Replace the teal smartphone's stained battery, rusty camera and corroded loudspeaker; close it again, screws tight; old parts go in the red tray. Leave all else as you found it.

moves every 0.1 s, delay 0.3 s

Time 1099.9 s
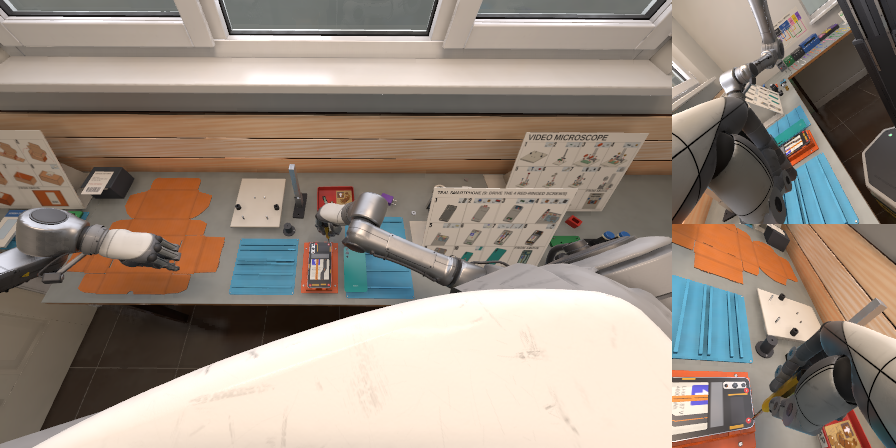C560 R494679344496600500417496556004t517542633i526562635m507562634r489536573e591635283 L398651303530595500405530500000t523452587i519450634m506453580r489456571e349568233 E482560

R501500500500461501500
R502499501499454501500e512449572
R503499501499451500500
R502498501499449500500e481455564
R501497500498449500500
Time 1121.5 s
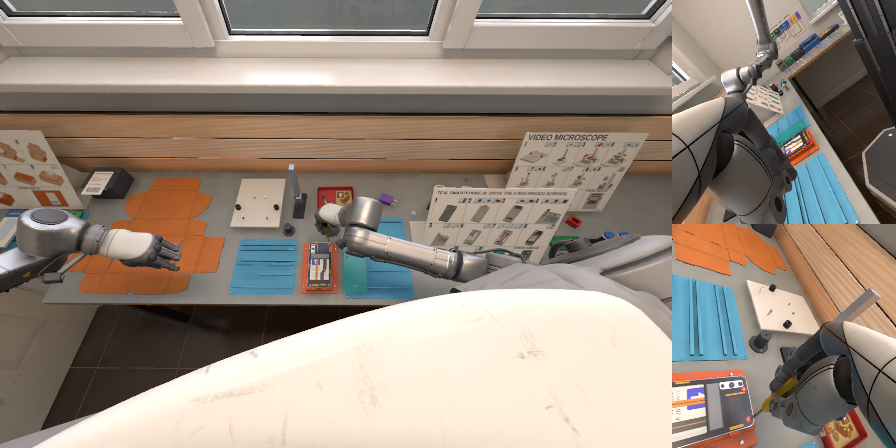C560 R494679344497600500421498562004t517542633i526562635m507562634r489536573e595630291 L398651303530595500405530500000t523452587i519450634m506453580r489456571e349569233 E482560

hold
hold
Re494507492
R501499499500499500500e487514481
Re483518475
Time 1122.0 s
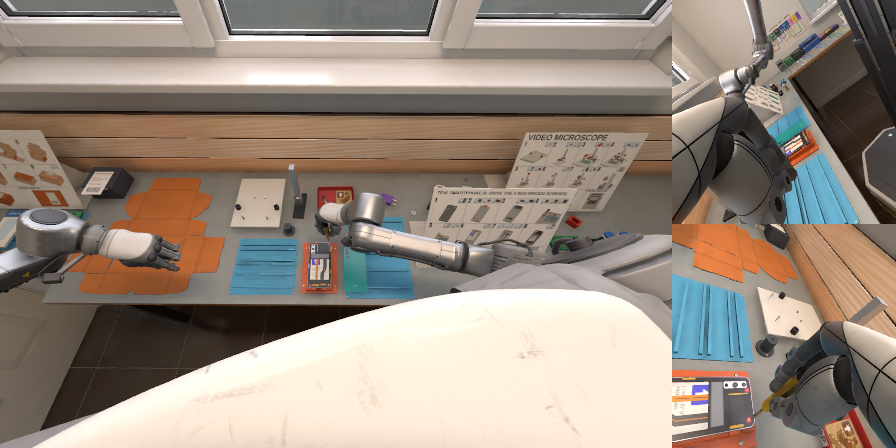C560 R494679344496600499418498557004t517542633i526562635m507562634r489536573e597628294 L398651303530595500405530500000t523452587i519450634m506453580r489456571e349569233 E482560

hold
Re493506493
hold
R501500500
hold
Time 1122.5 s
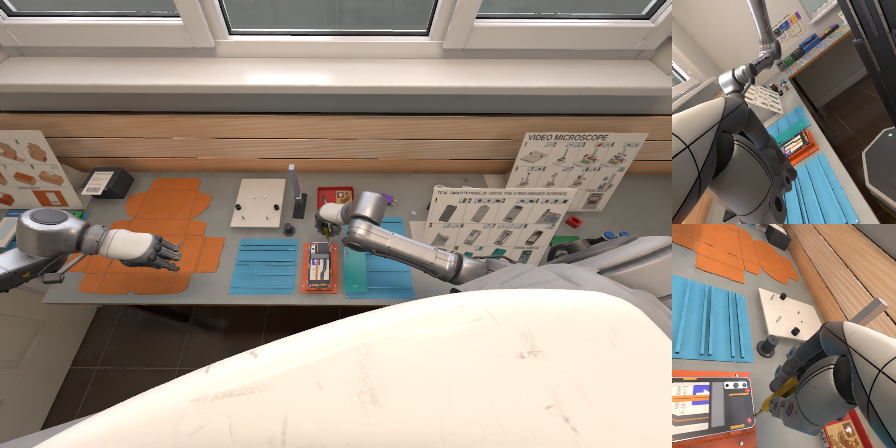C560 R494679344496600499417498556004t517542633i526562635m507562634r489536573e593633286 L398651303530595500405530500000t523452587i519450634m506453580r489456571e349569233 E482560

hold
R501499499501496500500
R501499499501490500500
R501499500500478500500
R501500500499466500500
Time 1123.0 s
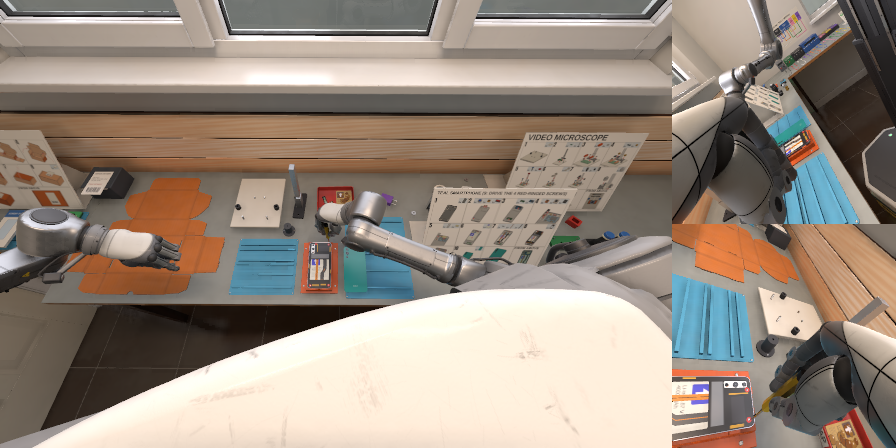C560 R494679344497600499417498556004t517542633i526562635m507562634r489536573e592634286 L398651303530595500405530500000t523452587i519450634m506453580r489456571e349569233 E482560

R502499501499456501500
R502499501499451501500e503447572
R502498501499450501500
R501497500499449500500e473462555
R501496500498449500500
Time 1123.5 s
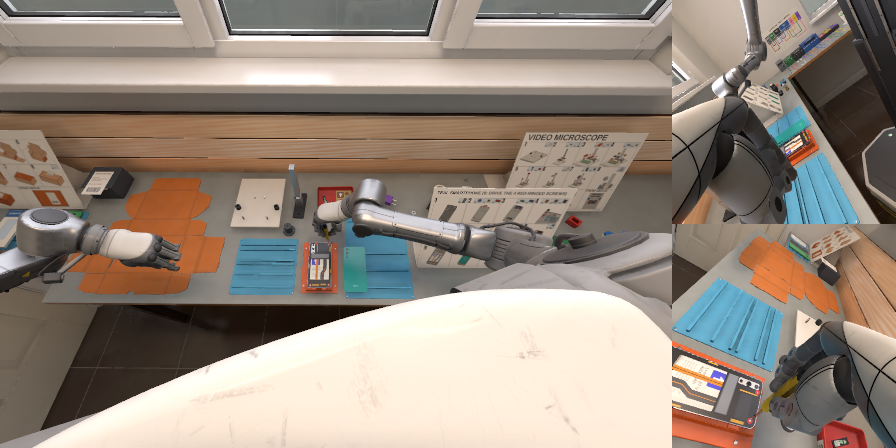C560 R494679343498600499401498512004t517542633i526562635m507562634r489536573e598620306 L398651303530595500405530500000t523452587i519450634m506453580r489456571e349569233 E482560

R500497498498448500500
R500497499498448500500
R500498499499448500500
R500498499499448499500
R500498499499448499500
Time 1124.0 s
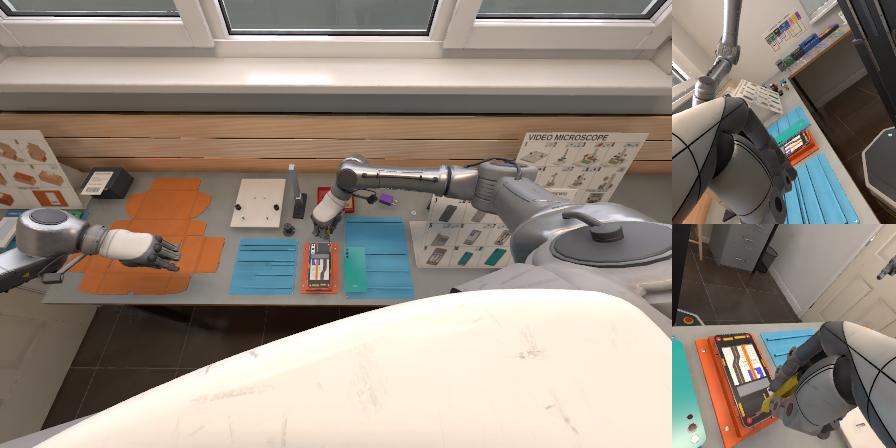C560 R494679343500600497429498429004t517542633i526562635m507562634r489536573e585603331 L398651302530595500405530500000t523452587i519450634m506453580r489456571e349568233 E482560

R500498499500448499500
R501498499500449499500
R501499499500449498500
R501499499501448499500e461483509
R501499499501448499500e465477510
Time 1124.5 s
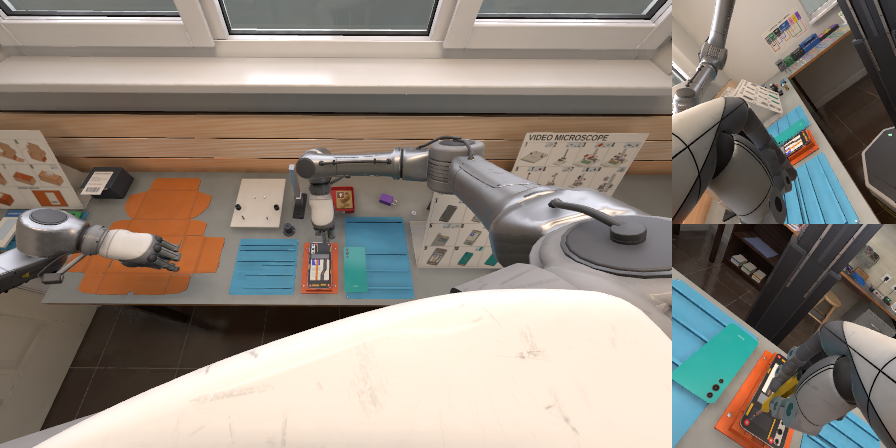C560 R494679343502600498524497403004t517542633i526562635m507562634r489536573e557597341 L398651302530595500405530500000t523452587i519450634m506453580r489456571e350568233 E482560

R501498499501450499500e467472511
R501500498500456499500e473477508
R502501499500465499500
R502502499500478500500
R501501499501489500500
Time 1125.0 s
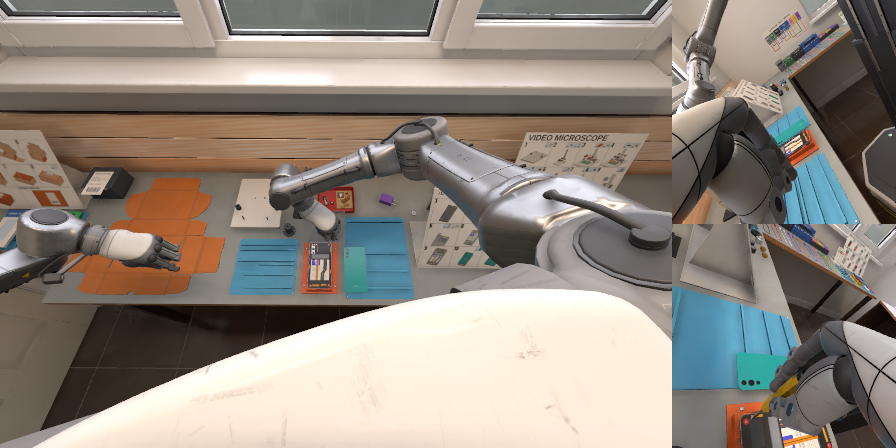C560 R494679343503600501588497452004t517542633i526562635m507562634r489536573e544589344 L399651302530595500405530500000t523452587i519450634m506453580r489456571e350568233 E482560

R501501500
hold
hold
hold
R500499500499500499500
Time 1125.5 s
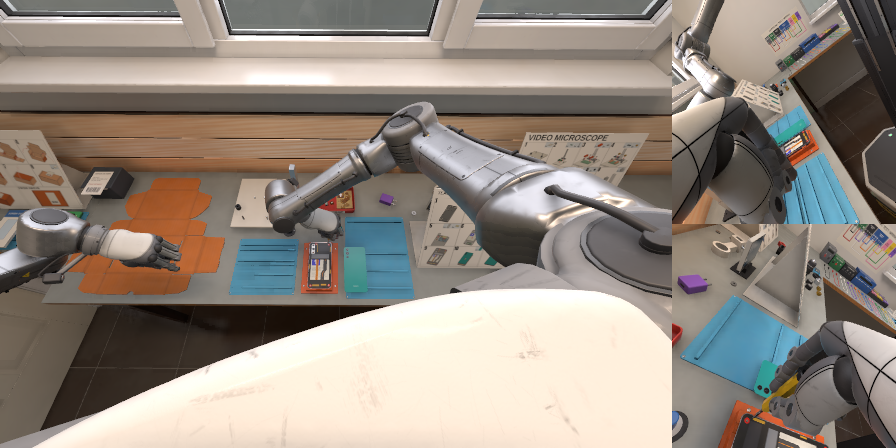C560 R494680343503600502599497486004t517542633i526562635m507562634r489536573e539586346 L399651302530595500405530500000t523452587i519450634m506453580r489456571e350568233 E482560

R500499501498500498500
R500501501
R500503500
R501504499500500500500
R501504499
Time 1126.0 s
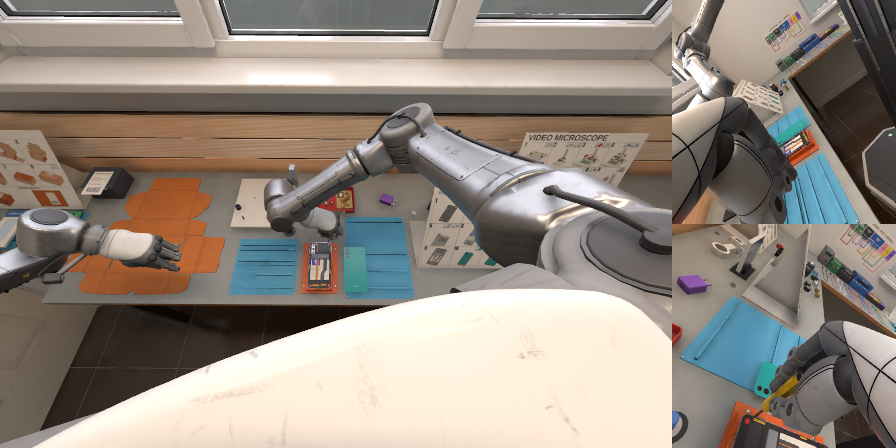C560 R494680344505600500599495486004t517542633i526562635m507562634r489536573e538586345 L399651302530595500405530500000t523452587i519450634m506453580r489456571e350568233 E482560

hold
hold
hold
R502500499
hold
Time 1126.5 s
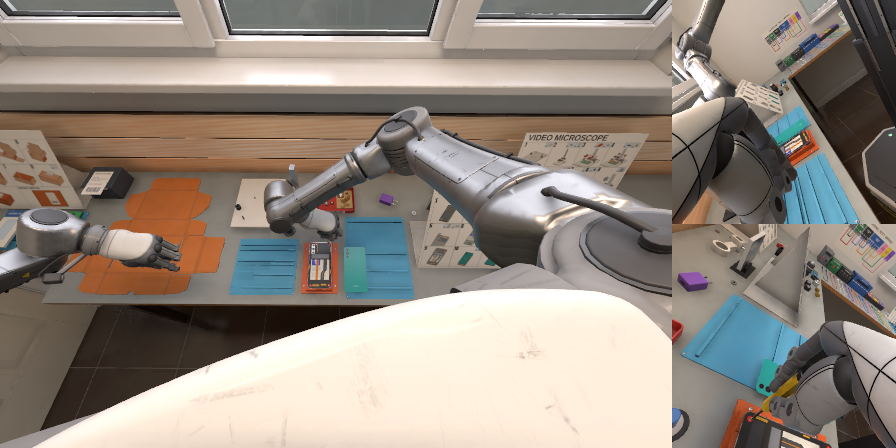C560 R494682344506600500599494486004t517542633i526562635m507562634r489536573e537587344 L399651302530595500405530500000t523452587i519450634m506453580r489456571e350568233 E482560

R502501499
R502503500
R501504500
hold
R501502499
hold
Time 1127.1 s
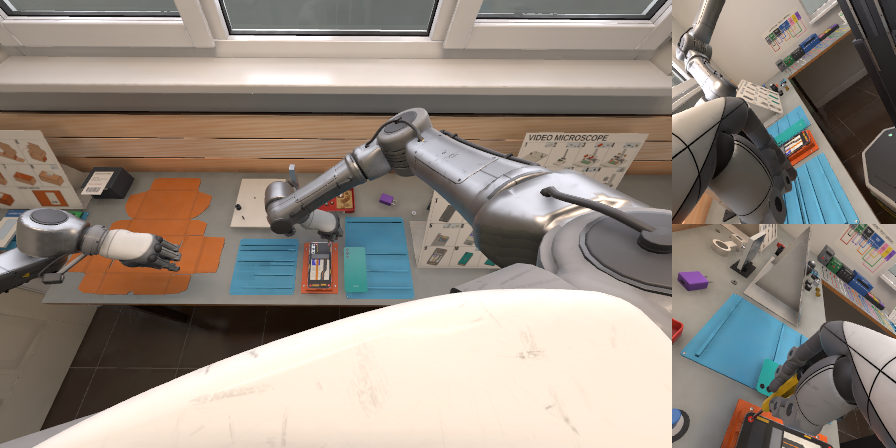C560 R494683344506600500599494486004t517543633i526562635m507562634r489536573e537588344 L399651303530595500405530500000t523452587i519450634m506453580r489456571e350568233 E482560

R502501499
hold
hold
R501501499
hold
hold
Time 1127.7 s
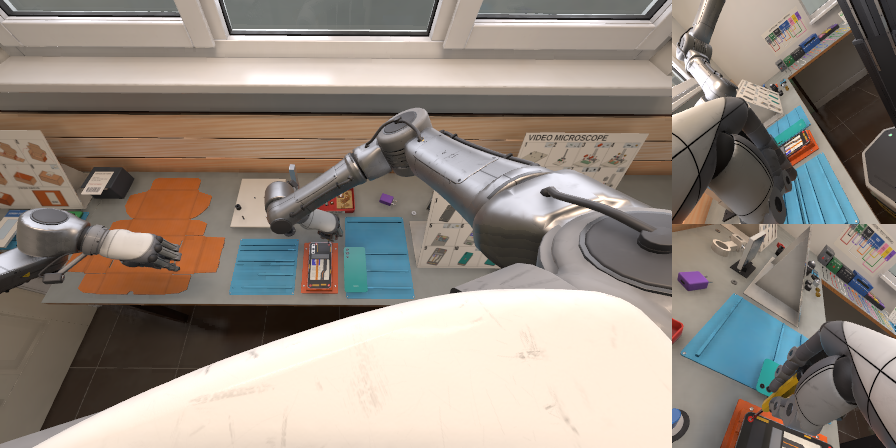C560 R494683344506600500599494486004t517543633i526562635m507562634r489536573e537588344 L399651303530595500405530500000t523452587i519450634m506453580r489456571e350569233 E482560

R501501500
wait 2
R501501499500506500500
R501501499500516500500
R501501500500529500500
R502501500500541501500
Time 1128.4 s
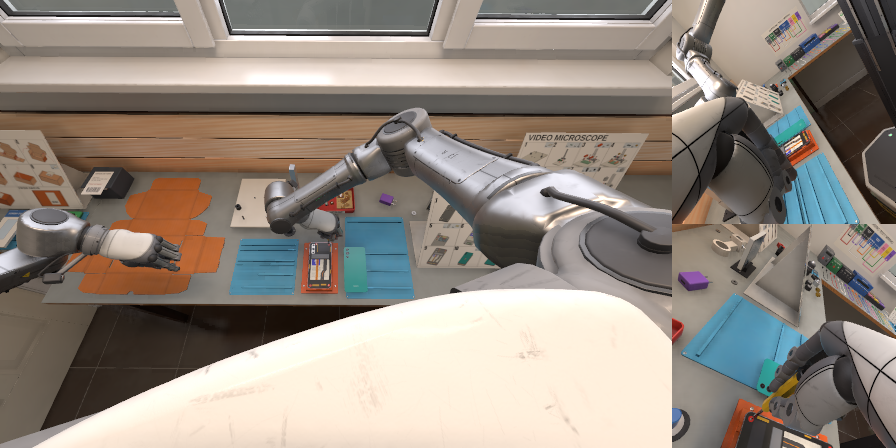C560 R494683344506600500599494486004t517542633i526562635m507562634r489536573e537588344 L399651303530595500405530500000t523452587i519450634m506453580r489456571e350568233 E482560

R502501500500549501500
R502501500500552500500
R502502500500552500500
R502502500500552501500
R502501500500553501500
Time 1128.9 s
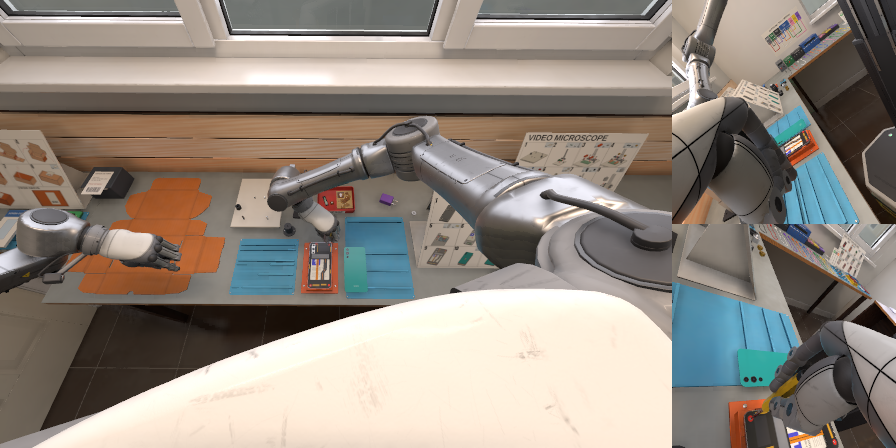C560 R494683344505600497570495428004t517542633i526562635m507562634r489536573e545592343 L399651303530595500405530500000t523452587i519450634m506453580r489456571e350568233 E482560

R503501500500553501500
R503501500500553501500
R503502499501552501500
R502502499501552501500
R503501499501552501500
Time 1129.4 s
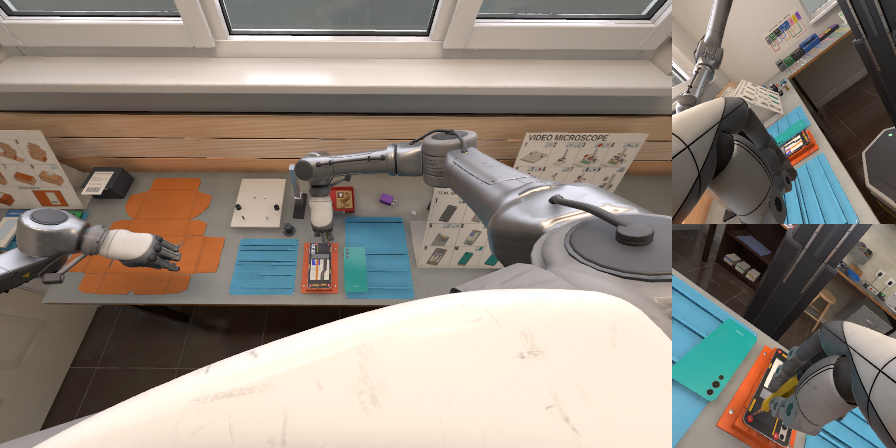C560 R494683344502600495493495400004t517543633i526562635m507562634r489536573e562596341 L398651303530595500405530500000t523452587i519450634m506453580r489456571e350568233 E482560

R503501499501548501500
R502502499501543501500
R501502499501538501500
R501502498501535501500
R501502498501536500500
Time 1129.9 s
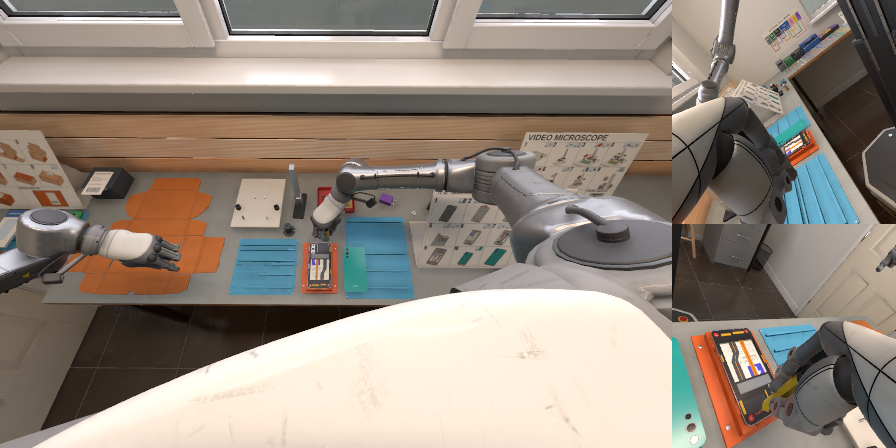C560 R494683344499600497413497451004t517542633i526562635m507562634r489536573e592601330 L398651303530595500405530500000t523452587i519450634m506453580r489456571e349569233 E482560

R501502498501539500500
R501503498502544500500
R501502498502549499500
R502502499501552499500
R502503499501553499500
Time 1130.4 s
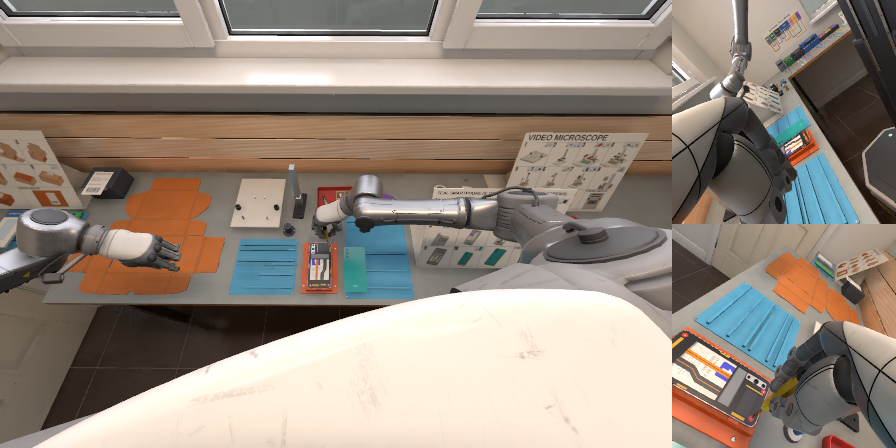C560 R493683344498600499401498517004t517542633i526562635m507562634r489536573e599619306 L398651303530595500405530500000t523452587i519450634m506453580r489456571e349569233 E482560

R501503499501547498500
R501502498501537498500
R502502499501524498500
R502502499501512499500
hold
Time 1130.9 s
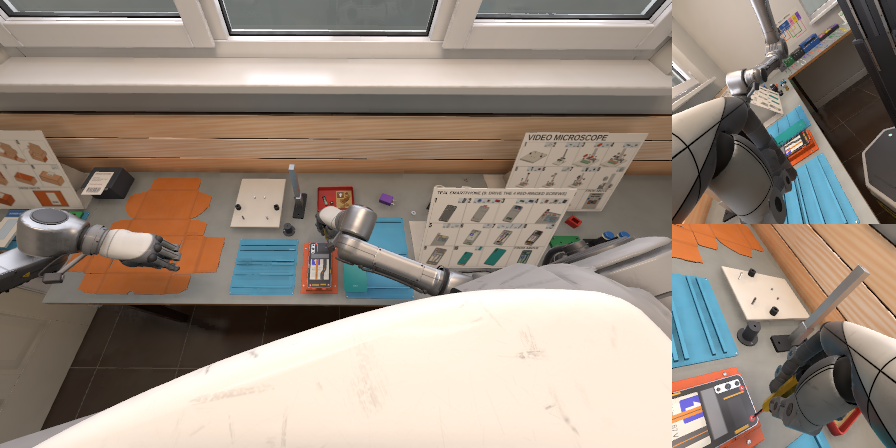C560 R493683345498600500449499586004t517542633i526562635m507562634r489536573e579641273 L398651303530595500405530500000t523452587i519450634m506453580r489456571e349569234 E482560

hold
hold
R501498499
R501496499
R501493500
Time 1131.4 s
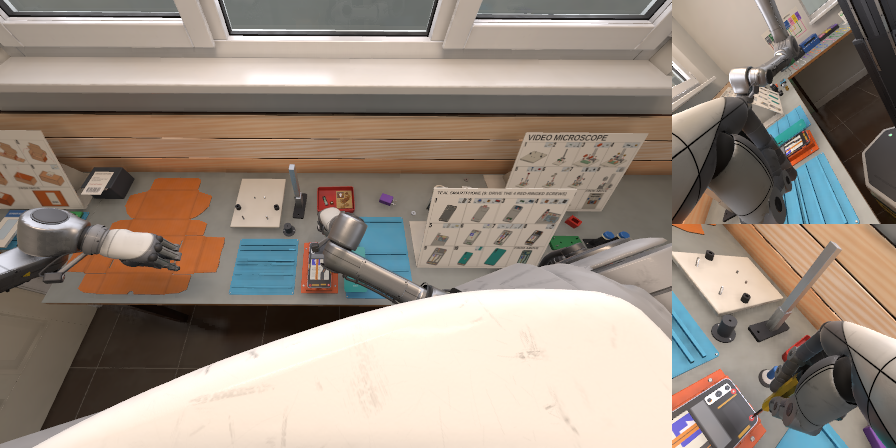C560 R493683344499600501463498593004t517542633i526562635m507562634r489536573e575643269 L398651303530595500405530500000t523452587i519450634m506453580r489456571e349569234 E482560

R502492500
hold
hold
hold
R500497500
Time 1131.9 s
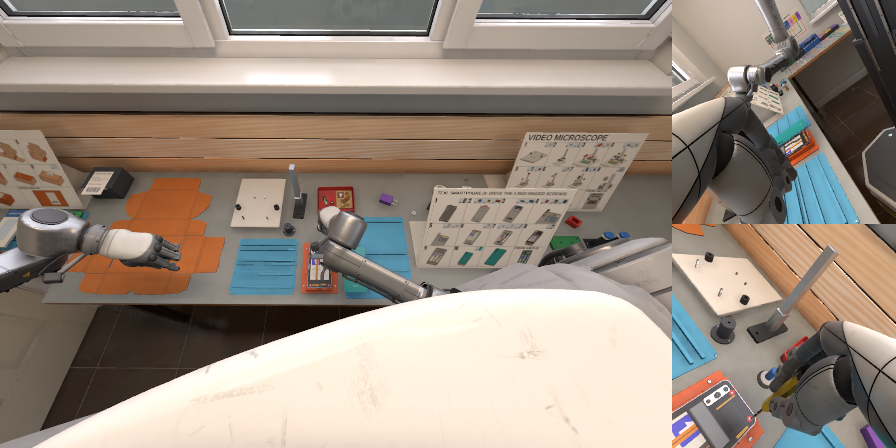C560 R494681344499600501463499593004t517542633i526562635m507562634r489536573e575643270 L398651303530595500405530500000t523452587i519450634m506453580r489456571e350569233 E482560

R498495501500499500500
R493493503500496501500
R487492505501493501500
R479492509502490501500
R473493512503487502500
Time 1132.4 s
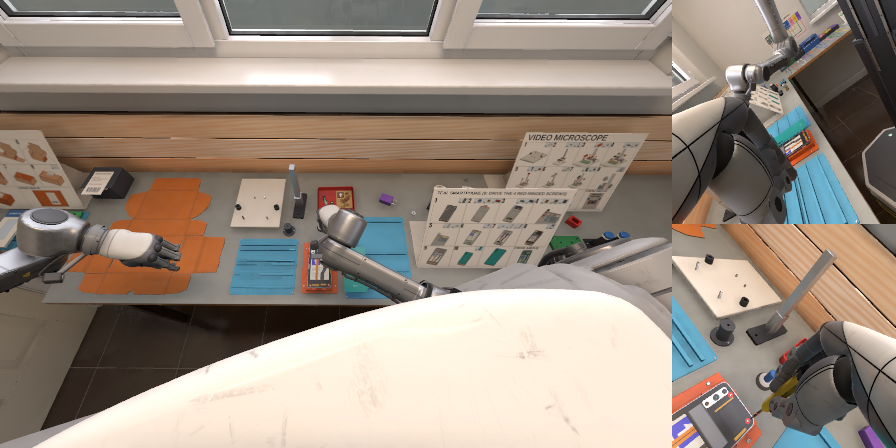C560 R492679345499600501460499592004t517542633i526562635m507562634r489536573e575643272 L398651303530595500405530500000t523452587i519450634m506453580r489456571e349569234 E482560

R468494514503485502500
R467495515502484502500
R465495516502483502500
R465496516501483502500
R466498516500484502500
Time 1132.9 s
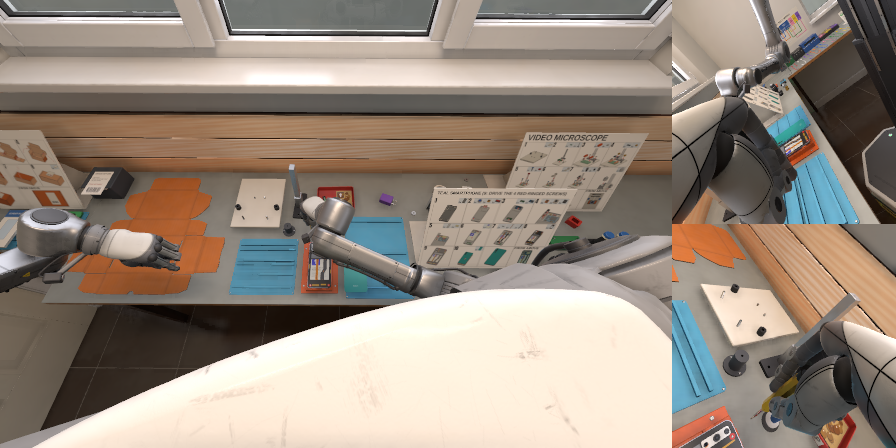C560 R479676351497600505443494582004t517542633i526562635m507562634r489536573e571641281 L398651303530595500405530500000t523452587i519450634m506453580r489456571e349569233 E482560

R468499515500485502500
R474501512500487501500e486486531
R481503509500490501500e488488524
R489505505500494501500e492493514
R495505503
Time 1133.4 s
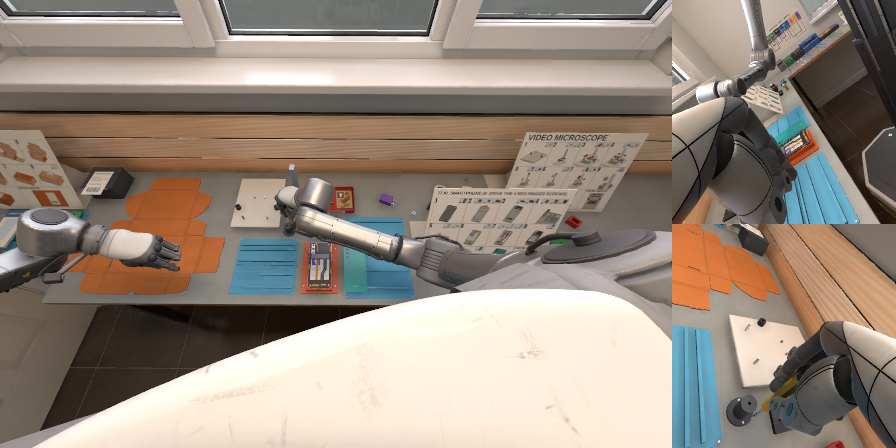C560 R460676359494600504421493560004t517542633i526562635m507562634r489536573e561634302 L398651303530595500405530500000t523452587i519450634m506453580r489456571e350568233 E482560

R499503500500499501500
R501502499
R501501499
hold
hold
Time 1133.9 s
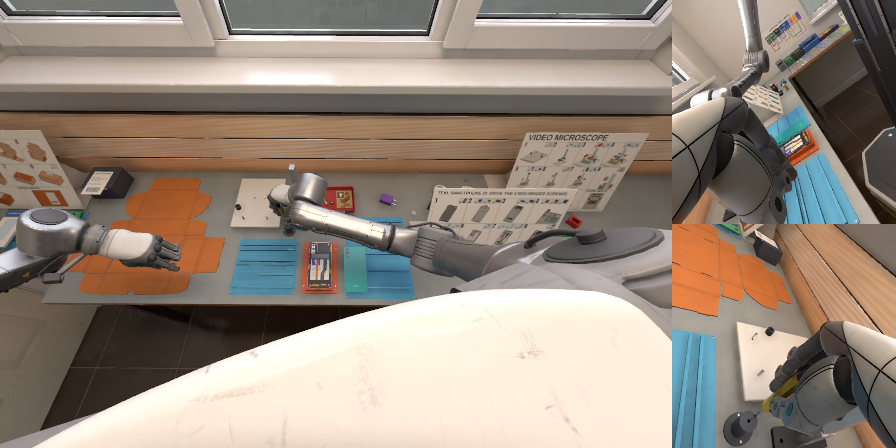C560 R456678361493600503417492556004t517542633i526562635m507562634r489536573e559632306 L398651303530595500405530500000t523452587i519450634m506453580r489456571e350568233 E482560

hold
R502499500
R502499501
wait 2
R501502499
R501505499
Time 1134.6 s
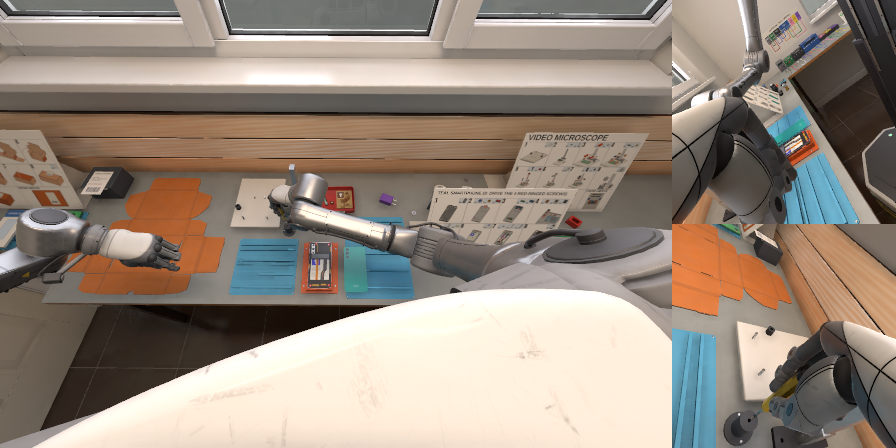C560 R456679361493600503417492556004t517542633i526562635m507562634r489536573e559632306 L398651303530595500405530500000t523452587i519450634m506453580r489456571e350568233 E482560

R501507499
R501507499
R501507499
R501506499
R501504500
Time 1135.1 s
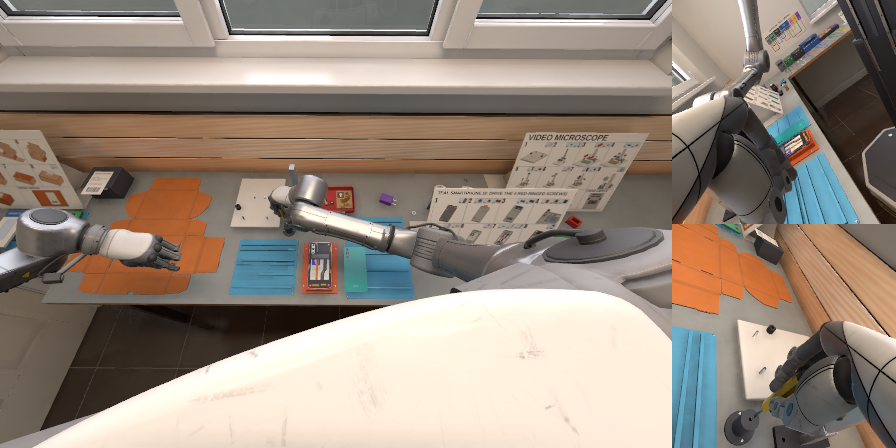C560 R456681361493600503417492556004t517542633i526562635m507562634r489536573e559632305 L398651303530595500405530500000t523452587i519450634m506453580r489456571e350568233 E482560

hold
hold
hold
hold
R502499499
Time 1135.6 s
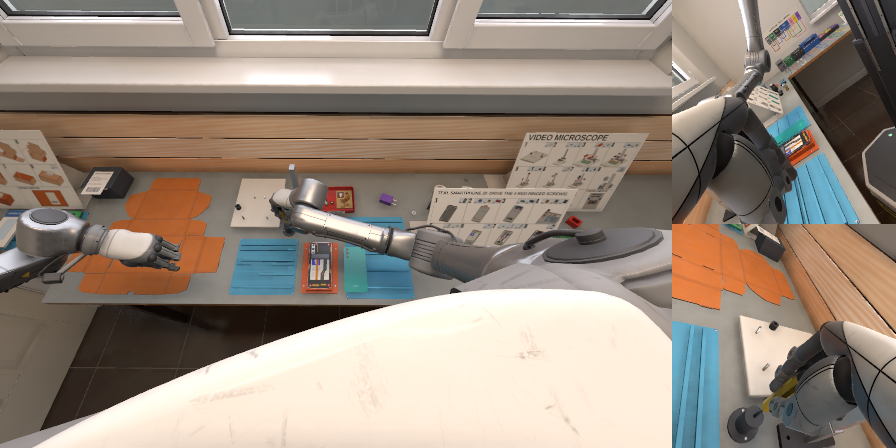C560 R456684361493600503417492556004t517542633i526562635m507562634r489536573e558633305 L398651303530595500405530500000t523452587i519450634m506453580r489456571e350568233 E482560

R502501499
R501503499
R501504499
R501504499
R501504499
R501504500
R502505500
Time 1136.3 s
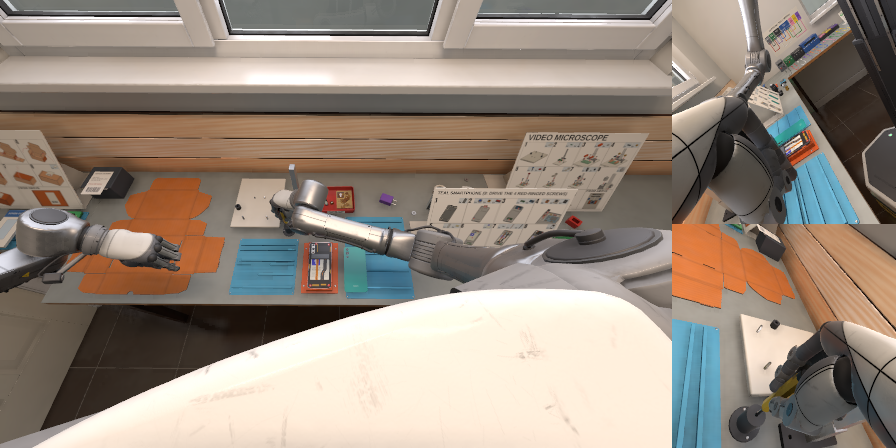C560 R456685361493600503417492556004t517542633i526562635m507562634r489536573e558633304 L398651303530595500405530500000t523452587i519450634m506453580r489456571e350568233 E482560

R501504499
R501504499
R501504499
hold
hold
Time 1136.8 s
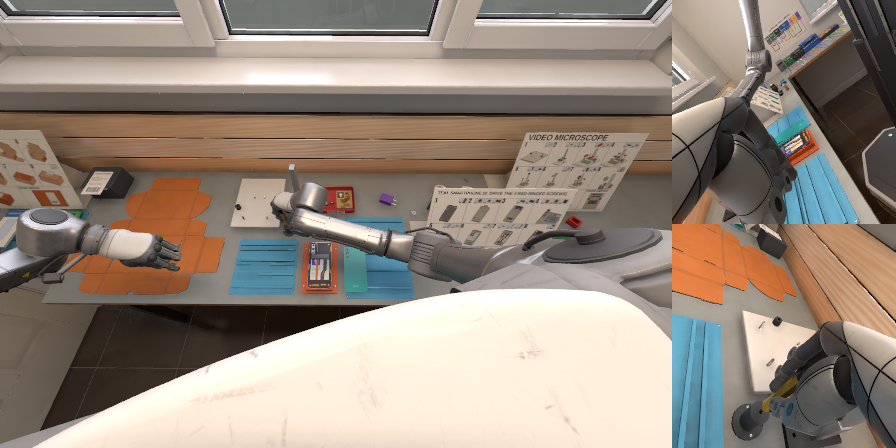C560 R456688361493600503417492556004t517542633i526562635m507562634r489536573e557633303 L398651303530595500405530500000t523452587i519450634m506453580r489456571e350568233 E482560

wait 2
Rt503514495i498493498m500493497
Rt501505498i499497499m500497499
Rt500499500i500500499m500501500
Ri500501500
Ri500501500m500501500
Rt500499500i500501500m500501500
